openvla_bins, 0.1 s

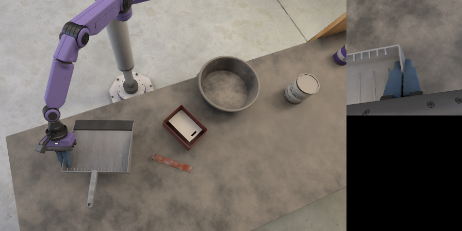R -408 180 898, 1 87 49, -100 0 2, 7. Camera 1848, 6 -35 -94

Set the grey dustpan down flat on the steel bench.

125 131 136 128 125 127 0
